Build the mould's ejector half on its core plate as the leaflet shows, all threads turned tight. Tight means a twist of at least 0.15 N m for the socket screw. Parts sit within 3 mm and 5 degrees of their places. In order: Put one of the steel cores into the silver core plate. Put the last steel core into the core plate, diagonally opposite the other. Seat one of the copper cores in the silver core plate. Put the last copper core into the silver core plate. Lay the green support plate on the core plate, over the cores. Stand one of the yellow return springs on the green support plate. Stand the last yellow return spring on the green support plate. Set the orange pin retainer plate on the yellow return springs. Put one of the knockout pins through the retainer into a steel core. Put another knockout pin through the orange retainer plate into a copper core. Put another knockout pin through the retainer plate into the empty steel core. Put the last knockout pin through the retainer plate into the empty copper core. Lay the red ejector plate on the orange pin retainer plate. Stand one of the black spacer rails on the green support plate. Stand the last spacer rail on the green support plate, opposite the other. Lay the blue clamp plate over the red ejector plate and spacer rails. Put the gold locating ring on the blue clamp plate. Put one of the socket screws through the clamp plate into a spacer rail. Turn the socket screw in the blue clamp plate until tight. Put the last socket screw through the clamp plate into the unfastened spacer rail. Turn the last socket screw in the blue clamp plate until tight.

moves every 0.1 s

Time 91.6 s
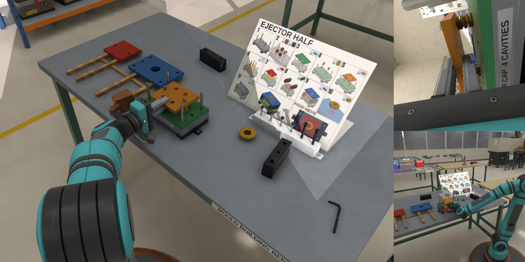C543 R475674470569499572501600500012

hold
hold
R499498499500500500510
R499498499500500500508
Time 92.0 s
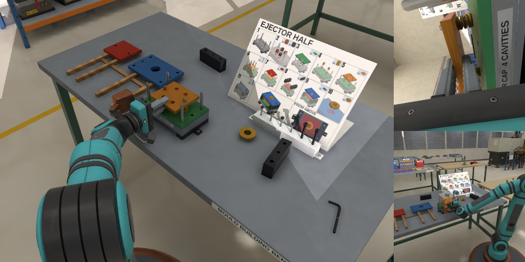C543 R475674470569500572500600500021

hold
hold
R500500499
hold
hold
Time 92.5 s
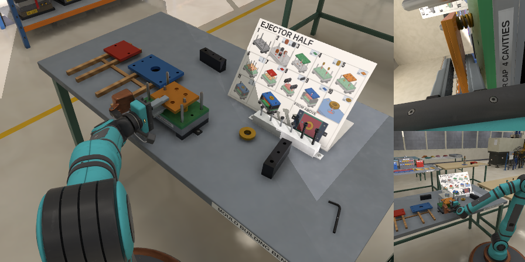C543 R475674470569500572500600500020

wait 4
R499499500
hold
hold
hold
R495499494
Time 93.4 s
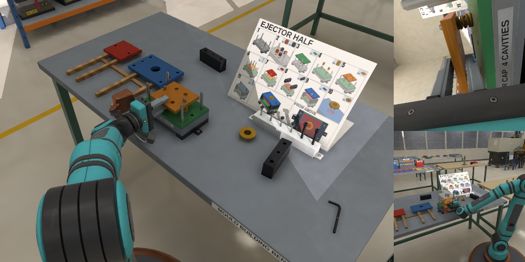C543 R475674470569500572500600500020

R491499490
R487499486
R486499485
R486499485
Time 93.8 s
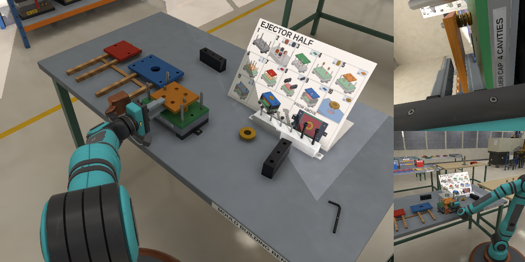C543 R472674466569500572500600500020

R487499487
R491499490
hold
hold
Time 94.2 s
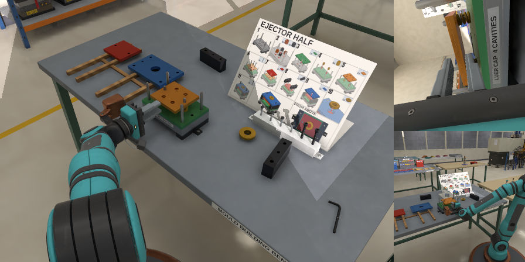C543 R469674463569500572500600500020

hold
hold
R499485499497500503506
R499470499494500506500
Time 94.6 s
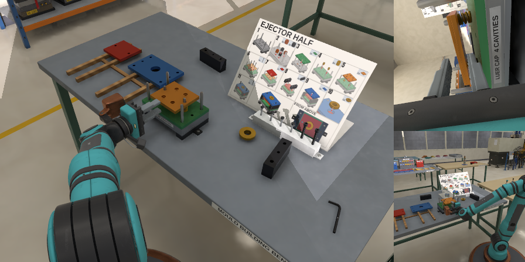C543 R469673463569501572500600499026

R500453499489500511500
R502444498486500514500
R510445497484500516500
R519454496483500517500
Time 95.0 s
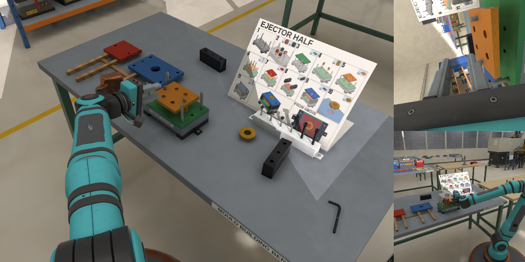C543 R471656463568524570484597483026

R533471495483499517500
R544487494483499517500
R552501493485499515500
R555509493486500514500
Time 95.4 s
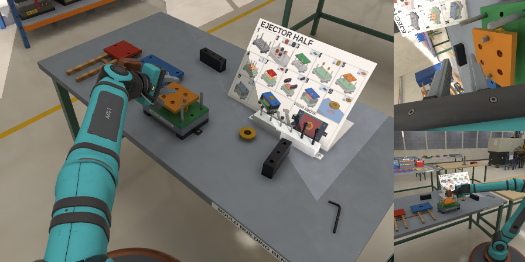C543 R485652461561548563467588465026

R556514493486500513500
R557516493486500514500
R558517492486500514500
R561517492486501514500
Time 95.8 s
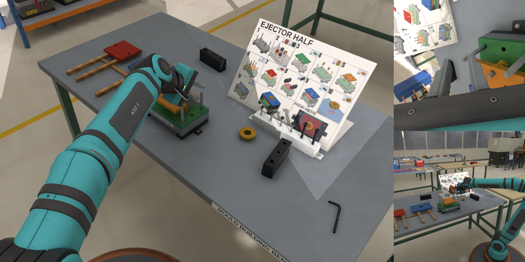C543 R504657459551566554454575452026

R563518491485501514500
R565518491484501515500
R565519491484500515500
R566518490483500516500
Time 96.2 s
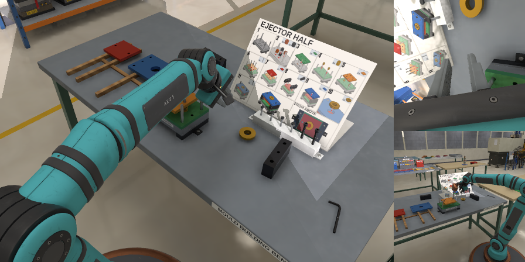C543 R526663456539582541443557441026

R566518490483500516500
R567518490483500516500
R566518489483500515500
R567518489483500515500
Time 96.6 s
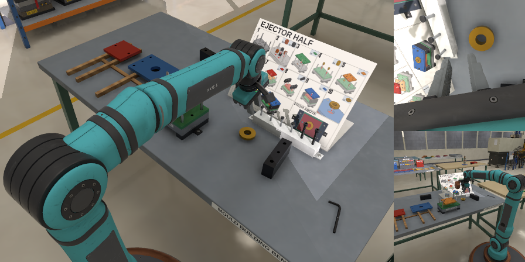C543 R548669453523594525435533432026

R566517489483500515500
R565516489484501515500
R560515490485501514500
R550512491487501512500
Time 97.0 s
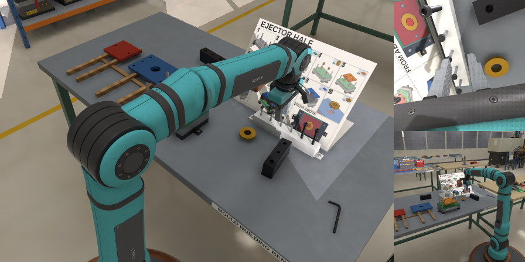C543 R569675450506600508431510428026

R538509493490500509500
R522505495493500505500
hold
hold
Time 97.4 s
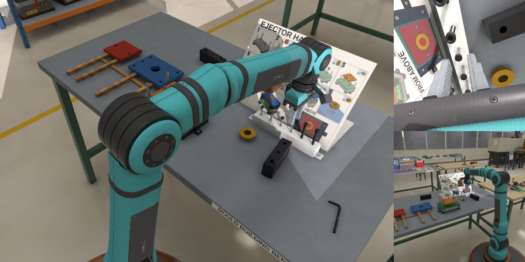C543 R576677449500600500430500428026

R500499499
hold
hold
R500503500
R500510500
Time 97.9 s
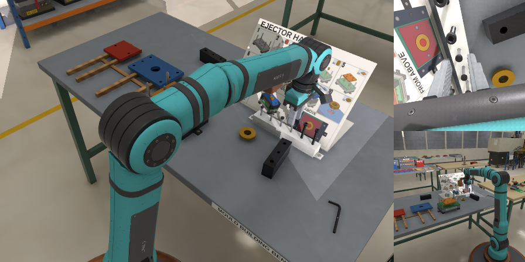C543 R576677449500600500430500428026

R500512500
R500509500
hold
hold
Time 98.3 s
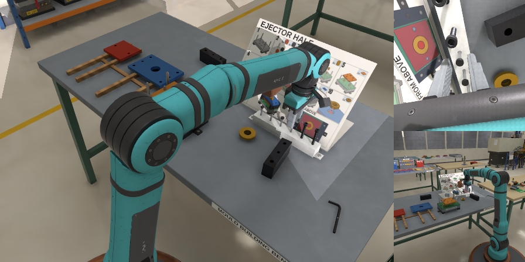C543 R577680449500600500430500428026

hold
R499499499501500500474
hold
hold
R499499499500500500500
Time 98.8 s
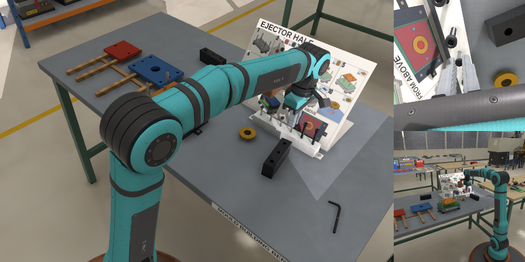C543 R577681449500600500430500428010

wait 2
R500496499
R500486499
R500474499
R499464499
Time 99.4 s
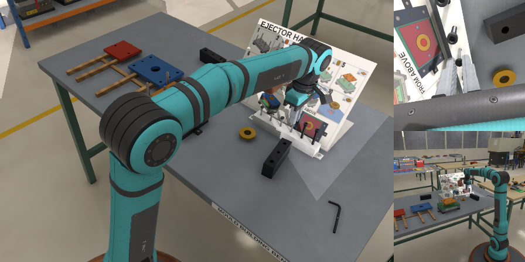C543 R577676449500600500430500428010

R495460500
R481462503
R464467506
R447475509
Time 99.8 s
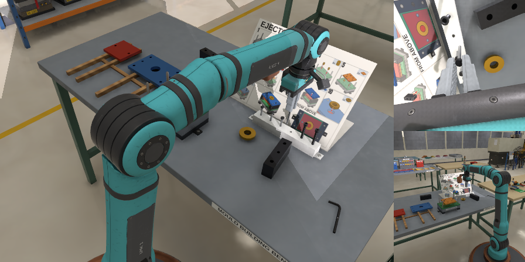C543 R570664450500600500430500428010

R438482510
R433486511
R432487511
R432488511
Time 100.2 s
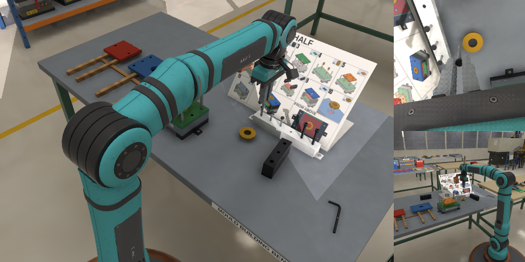C543 R551660454501600500430500428010

R432487511
R432488511
R431487511
R431487511
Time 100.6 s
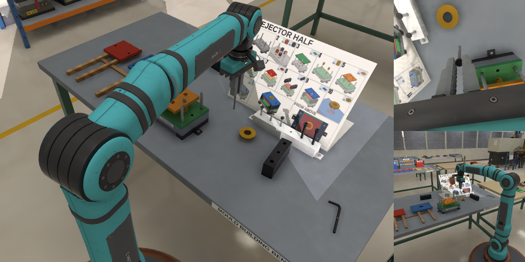C543 R526656458501600500430500428010

R431487511
R432488511
R432487511
R432488511
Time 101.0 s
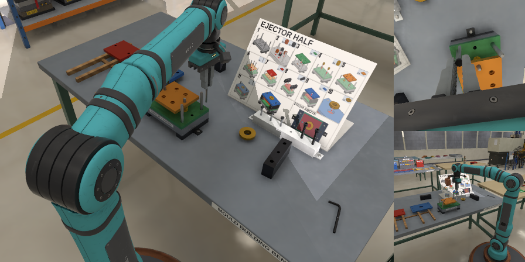C543 R504652462501600500430500428010

R432488511
R434493511
R441500510
R458511507
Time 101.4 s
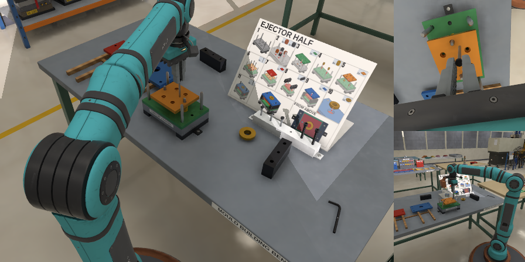C543 R486650465501600500430500428010

R475518504
R489516501
hold
hold
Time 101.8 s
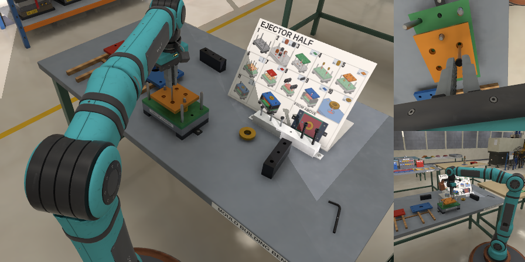C543 R479656467500600500430500428010

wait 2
R500500499
R499502498501500499500
R499506498
R499511498
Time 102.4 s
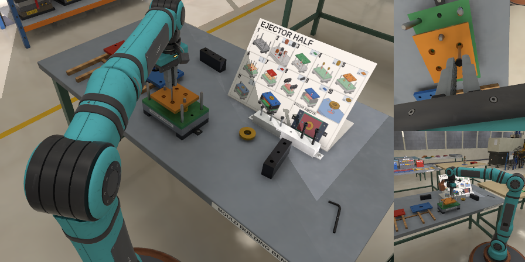C543 R479656467500600500430501428010

R500517499
R500522499
R500526499
R499528498
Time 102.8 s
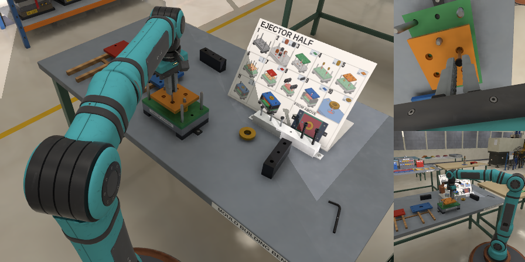C543 R479664467501600501430501428010

R499527498
R500523498
R500515499
hold
